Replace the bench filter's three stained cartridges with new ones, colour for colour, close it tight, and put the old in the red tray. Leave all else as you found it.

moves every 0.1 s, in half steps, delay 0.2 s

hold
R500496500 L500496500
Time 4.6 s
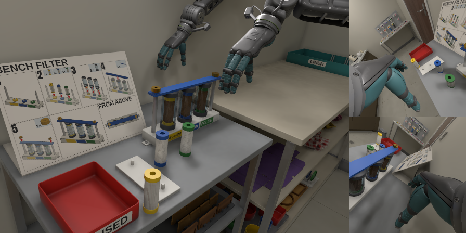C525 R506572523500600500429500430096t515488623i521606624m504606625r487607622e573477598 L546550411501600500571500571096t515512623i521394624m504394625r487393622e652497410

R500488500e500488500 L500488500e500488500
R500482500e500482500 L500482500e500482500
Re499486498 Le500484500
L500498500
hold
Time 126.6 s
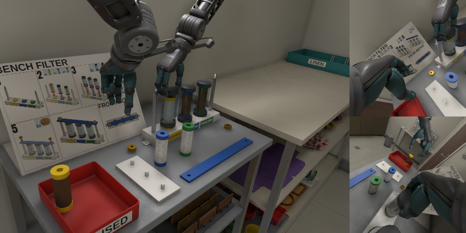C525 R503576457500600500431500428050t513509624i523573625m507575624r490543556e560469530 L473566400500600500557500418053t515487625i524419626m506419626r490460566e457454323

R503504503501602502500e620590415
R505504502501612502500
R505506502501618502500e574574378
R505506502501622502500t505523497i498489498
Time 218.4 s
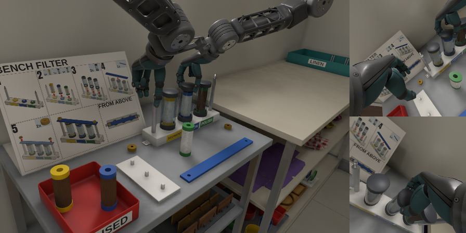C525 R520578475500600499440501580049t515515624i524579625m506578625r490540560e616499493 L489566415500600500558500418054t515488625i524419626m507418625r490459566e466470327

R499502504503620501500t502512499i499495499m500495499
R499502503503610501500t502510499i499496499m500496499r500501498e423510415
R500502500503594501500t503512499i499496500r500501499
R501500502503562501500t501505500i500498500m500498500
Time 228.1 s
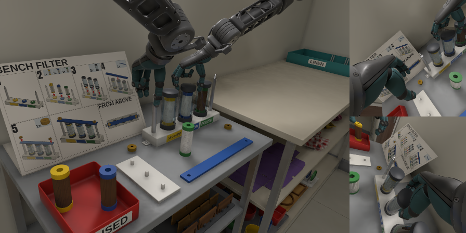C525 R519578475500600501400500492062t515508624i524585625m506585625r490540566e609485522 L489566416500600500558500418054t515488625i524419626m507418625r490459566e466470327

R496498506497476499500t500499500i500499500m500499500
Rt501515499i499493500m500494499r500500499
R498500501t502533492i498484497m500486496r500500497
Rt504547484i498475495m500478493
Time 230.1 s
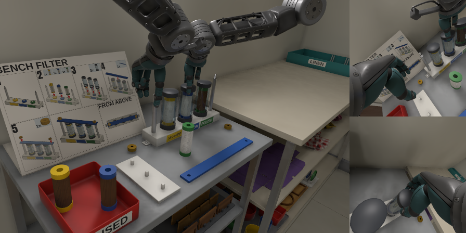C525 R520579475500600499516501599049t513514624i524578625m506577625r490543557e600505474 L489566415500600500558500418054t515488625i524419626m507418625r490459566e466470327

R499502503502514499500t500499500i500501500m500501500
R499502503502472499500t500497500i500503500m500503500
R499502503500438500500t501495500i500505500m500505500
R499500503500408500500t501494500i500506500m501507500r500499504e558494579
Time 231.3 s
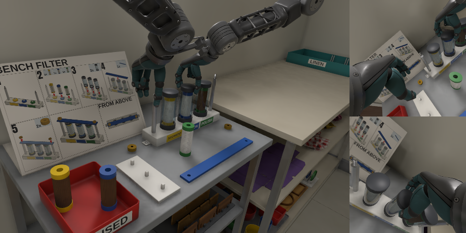C525 R519579475501600501424500565063t515507624i524586625m506586625r490540565e612496502 L489566415500600500557500418054t515488625i524419626m507418625r490459566e466470327

R496498501497392499500t500505500i500495500m500495500e443432603
R496500499497404499500t500506500
R496498501498418501500i500495500m500495500
R499498503498448501500t500500501i500495500m500495500
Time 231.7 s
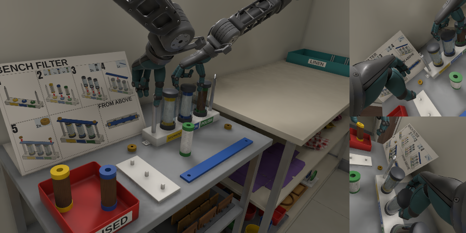C525 R519579475501600501400501491061t515508624i524584625m506585625r490540566e607484523 L489566415500600500558500418054t515488625i524419626m507418625r490459566e466470327

Rt500511499i499495499m500495499r500500499
Rt502530494i498486498m500488497r500500497
R500500500499500498500t504546485i498478496m499480494
Rt504543486r500500497
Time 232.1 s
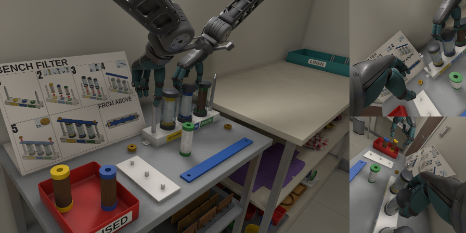C525 R519578475499600501412500453052t515512625i524580625m506579625r490540566e595475534 L489566415500600500558500418054t515488625i524419626m507418625r490459566e466470327

Rt504540488i498477495m500480494r500500497
R497500499500514500500e513510493
R497500497500544500500t504536490i498479496m500482495r500500497
R499500498500570500500t503532492i498483497m500486496e579556436
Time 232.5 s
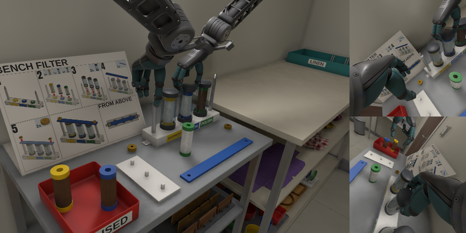C525 R519578475500600500412500453048t515515624i524579625m506578625r490540562e595475534 L489566416500600500558500418054t515488625i524419626m507418625r490459566e466470327

R499500498501584502500t503527494i498486498m500489497r500501497
R500500500501586504500t504523496i498488499m500490498e560554419
R500500500501586504500t504522496i498489498m500491498r500501498
R498500501501584502500r500501499
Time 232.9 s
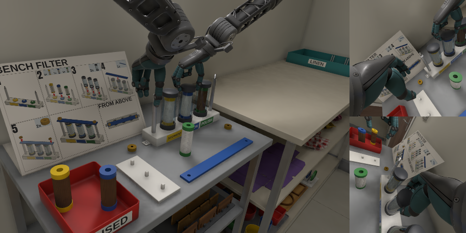C525 R519578475501600500400501491049t514514624i524578625m506578625r490541558e607484524 L489566416500600500557500418054t515488625i524419626m507418625r490459566e466470327

R497500499501584502500t504527495i499486498m500489497r500501499
R497500499501580502500t504535491i498482497m500485496r500501499e498542424
R497500499501576502500t505540488i498480496m500483495
R498500501501570502500
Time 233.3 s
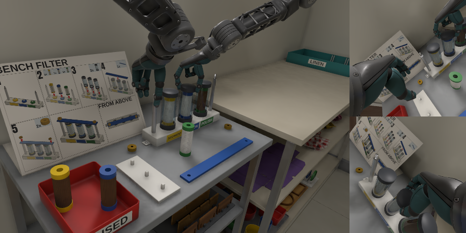C525 R519579476501600500412501548049t514513624i524578625m506578625r490542556e613493508 L489566415500600500558500418054t515488625i524419626m507418625r490459566e466470327

R498500501503564501500t507539489
R496500501503558501500t509537490i497482496m499484495e477522442
R496500501503552501500t510533492i497484497m499486496
R499500503501540502500t512528494i497487498m499488497r500501500
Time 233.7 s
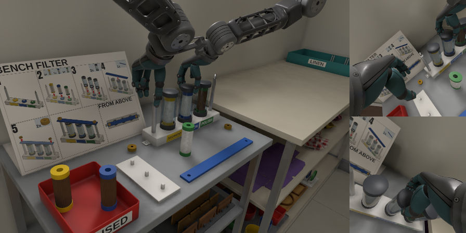C525 R520579475500600500445500583048t511514624i525578625m507578625r490543556e611500494 L489566415500600500558500418054t515488625i524419626m507418625r490459566e466470327

R499500503500522500500t512525496i498489499m499490498
Rt513523497
R499500503502504499500t513522497i498489499m500490498
Rt513522497i498490499m500491498
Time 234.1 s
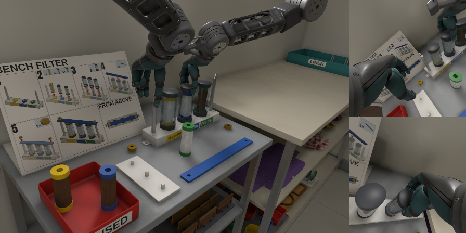C525 R520579475500600499468501595049t510514624i525578625m506578625r490543556e608502487 L489566415500600500558500418054t515488625i524419626m507418625r490459566e466470327

Rt510518498i498492499m500493499
Rt504507500i499497500m499497500
Rt500499500i500501500m499501500
R498502501t500497500i500503500m500503500
Rt501496500i500505500m500505500
Rt503497500i499505500r500498504
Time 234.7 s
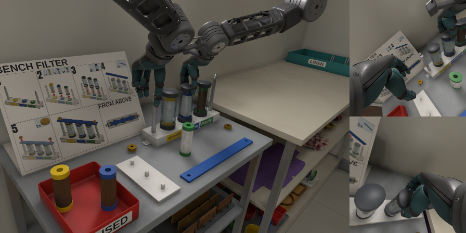C525 R519579476500600500469500595052t510511624i525578626m506578626r490544556e608502486 L489566415500600500558500418054t515488625i524419626m507418625r490459566e466470327

R500498500t504500500i499502500m500502500r500499505
R500484500t503502500r500499505
R502466499r500499505
R503458503500504500500t501502500r500499504
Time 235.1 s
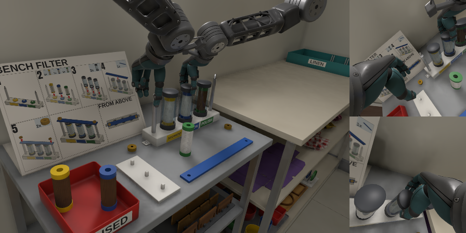C525 R519579476500600500469500595060t513508624i524583626m506583626r490542559e607502486 L489566415500600500558500418054t515488625i524419626m507418625r490459566e466470327

R506458506500512500500t501496500i500505500m500506500r500499504e508498506
R510464509500522500500t501494500i500506500
R513470512500532500500m500505500
R515478514500538500500t500498500
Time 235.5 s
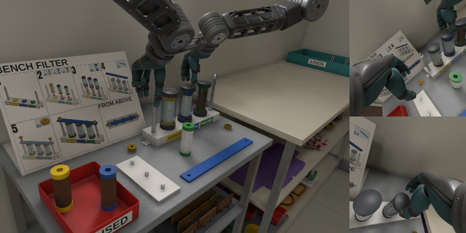C525 R520571476500600500473500596060t514509624i524584626m506584626r490541565e609502487 L489566415500600500558500418054t515488625i524419626m507418625r490459566e466470327

R516480515501538502500
R517484519501538502500
R520490520500538500500
R520494520500538500500
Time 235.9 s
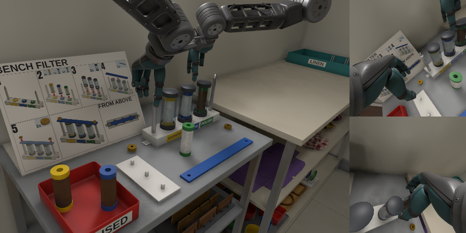C525 R523566479500600500497500600069t515504624i524589626m506589626r490541566e610503483 L489566415500600500558500418054t515488625i524419626m507418625r490459566e466470327

R523498522500538500500e497502484
R523500522500538500500
R521502522500538500500
R520506520500540500500
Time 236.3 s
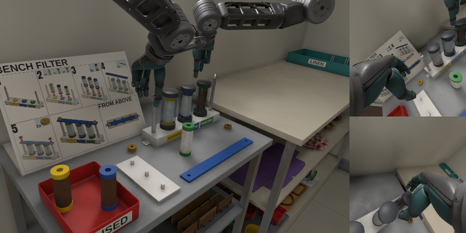C525 R527565483499600500523500597069t515504624i524589626m506589626r490541566e610503478 L489566415500600500558500418054t515488625i524419626m507418625r490459566e466470327

R520510520502538499500
R517514517502536499500
R516518515500534500500
R515520514500534500500
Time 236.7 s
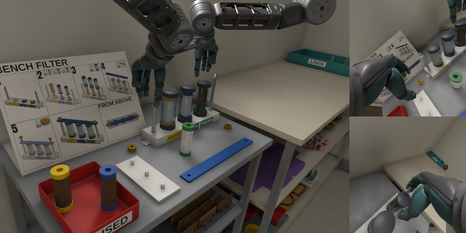C525 R531566488499600500549500587069t515504624i524589626m506589626r490541566e609504474 L489566415500600500558500418054t515488625i524419626m507418625r490459566e466470327

R513522512500532500500e485504486
R508528510500524500500e485502493
R505536509500514500500t500503500i500498500m500497500
R504540505500506500500
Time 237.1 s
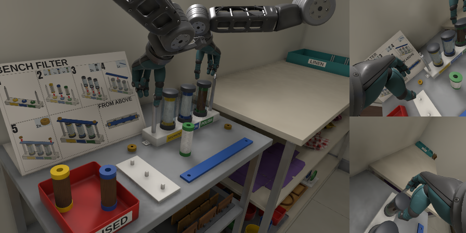C525 R535570490500600500568500573069t515504624i524589626m506589626r490541566e606504470 L489566415500600500558500418054t515488625i524419626m507418625r490459566e466470327

R503540501t500503500i500497500
R500526500t500508500m500497499r500500499
Rt500501500m500499500r500499500
hold
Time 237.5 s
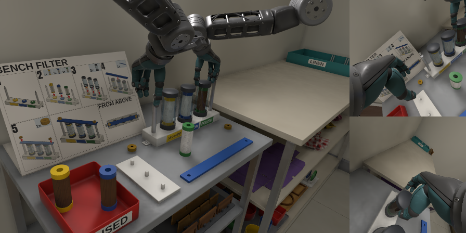C525 R536578491500600500573500568064t515507624i524587626m506587626r490541566e604505469 L489566415500600500558500418054t515488625i524419626m507418625r490459566e466470327

R500500500t500504500i500497499m500495500r500500501
Rt500505500i500492500
Ri500496500m500495500
Rt500499500i500499500m500499500
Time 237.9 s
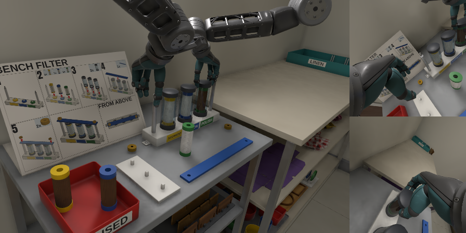C525 R535579491500600500573500568056t515511624i524583625m506582625r490540566e603505469 L489566415500600500558500418054t515488625i524419626m507418625r490459566e466470327

Rt501516498i499494499m500493498r500500498
Rt503535492i498484498m500484496r500500497
Rt504548483i498477495m500477493r500500497
Rt503542486i498480496m500480494r500500497
Rt503539488r500500497
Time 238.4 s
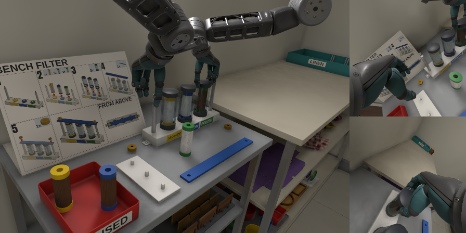C525 R535579491500600500573500569050t515514624i524579625m506580625r490540565e603505469 L489566415500600500558500418054t515488625i524419626m507418625r490459566e466470327

Rt502532492i499484497m499483496r500500497
Rt501523496i499488499m500488498r500500497
Rt500516498i499492499m500491499r500501497
R501500502500486500500t500517497r500501497
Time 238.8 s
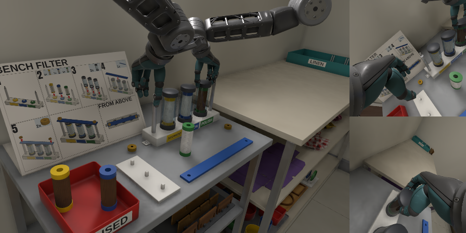C525 R535579491500600500573500568049t516515624i524578625m506579625r490540561e603505469 L489566415500600500558500418054t515488625i524419626m507418625r490459566e466470327

R501500502500458500500t500520497i499491499m500490498
R501500502500428500500t500528494i499487498m500487497r500501498e551490554
R499500503502402499500t499540488i499480496m500481494
R497498503501386497500t497543486i499478495m500480494r500501499
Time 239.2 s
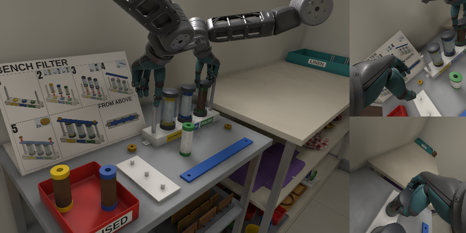C525 R536579491500600500564500576050t518514625i523579625m505578625r490541557e606504471 L489566415500600500557500418054t515488625i524419626m507418625r490459566e466470327

R499498503499380498500i499479496r500501500e569456605
R499498503499380498500t499541487i498481496m501481494
R501498504500380500500t500537490i498484497m501483495
R501498504500380500500t499531492i498487498m500486496e540434611
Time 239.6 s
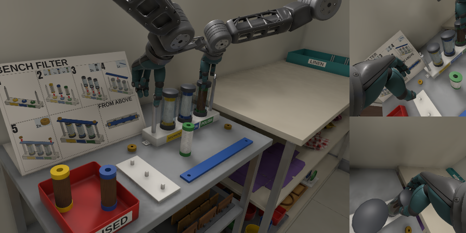C525 R535579491500600500497500600048t516514625i524577625m505578625r490543556e619499487 L489566415500600500558500418054t515488625i524419626m507418625r490459566e466470327

R501498504499380498500t499525494i499490498m500488497
R499500504499380498500t499521496i499492499m500490498
R499498504500380500500t499520497i499493499m500492498e488430598
R499498504500388500500t499523496i499491499m500490498
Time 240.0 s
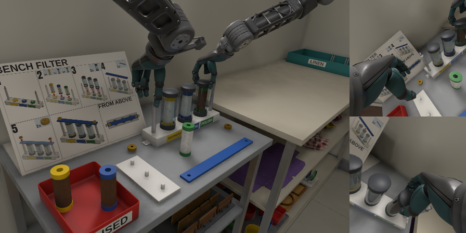C525 R535578491500600500424500565049t515514624i524577625m506578625r490543556e627487509 L489566415500600500558500418054t515488625i524419626m507418625r490459566e466470327

R499498504499404498500t500529494i499489498m500488497
R498498507497430499500t499516498i499494499m500493498
R498498507498462501500t500501500i500499500m500499500
R498498505500500500500t500498500i500502500m500502500
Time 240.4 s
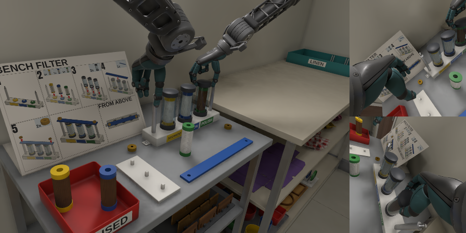C525 R535578490500600501400500494049t515514624i524578625m506579625r490543556e623474526 L489566415500600500558500418054t515488625i524419626m507418625r490459566e466470327

R498500505500538500500t499496500i500504500m500504500e527522469
R499500503500570500500t498493500i499508500m500508500r500499502
R500500500500594500500m500505500r500499505
R499500498501610502500t500498500i499503500r500497506e532562406
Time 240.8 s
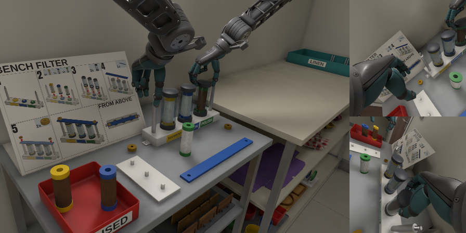C525 R534578491500600500401500488055t516510625i525580625m506581625r490543556e622473528 L489566415500600500557500418054t515488625i524419626m507418625r490459566e466470327

R498500501501618502500t500501500r500498506
R498500501503620501500t500502500r500499505
R500500500503620501500e475568394
R499500498503620501500
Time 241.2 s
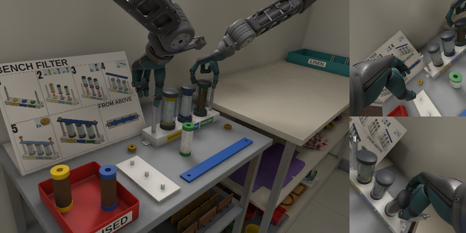C525 R535578492500600499418500557065t515506625i523586625m506586625r490540563e628485511 L489566415500600500558500418054t515488625i524419626m507418625r490459566e466470327

R500500500503620501500t500501500
R501502497500620500500e436552391
R501500497500618500500
R497500499500612500500t500508500i500495500m500495500
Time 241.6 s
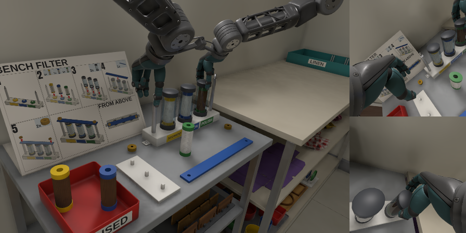C525 R535578492499600500487500599064t515507625i523586625m506586625r490540566e622497489 L489566416500600500558500418054t515488625i524419626m507418625r490459566e466470327

R499500496500600500500e427522426
R499500496500576500500t500499500i500495500m500495500
R500500500502540499500t501496500i500495500m500495500
Rt501510499m500496499
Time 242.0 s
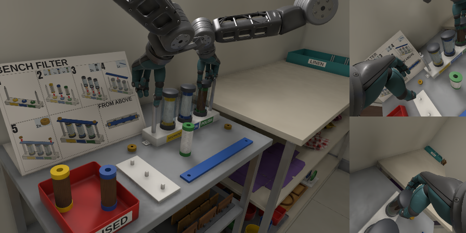C525 R536579491499600499560501580055t514512625i523582625m506582625r490540566e608504471 L489566415500600500558500418054t515488625i524419626m507418625r490459566e466470327

R499500498t502531494i499488498m499487496r500500497
Rt504546486i498480496m499480494
R498500501500498500500i498479495m499479493r500500497
R501498502500476500500t504541487i498478495m500478493r500500497
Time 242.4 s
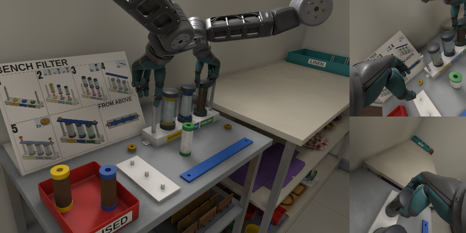C525 R536579491500600500573500568050t515513624i523578625m506579625r490540565e604505467 L489566415500600500558500418054t515488625i524419626m507418625r490459566e466470327

R501498502500446500500t503536490i499482496m500481495
R499498503500416500500t502529494i499485498m501485497r500500497
R499498503499396498500t501521496i499490499m500489498r500501497e571476585
R499498503499384498500t501515498i499493499m500492498
